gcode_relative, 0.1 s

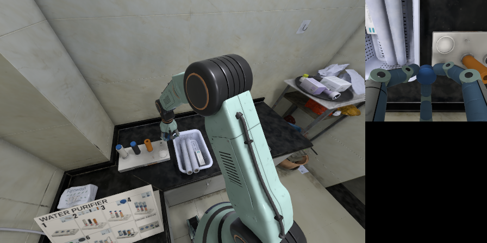R 483 146 214, -1 0 -100, 51 86 -1, 25, tips 0 -20 145, 18 10 146, -18 10 145. Base. Head -16 48. Camera 46 189 827, 65 -18 -74, -27 -96 0

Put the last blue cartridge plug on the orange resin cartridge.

G91 G1 X7.5 Y26.1 Z0.2 A0.0 B0.0 C0.0 S10.8
